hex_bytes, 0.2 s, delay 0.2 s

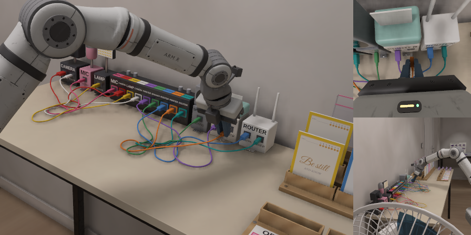R 163 459 953, 27 88 39, 83 0 -56, 10. Camera 508, 3 41 91, 100 -8 0

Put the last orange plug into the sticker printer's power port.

83C7FF81F800800800FFF
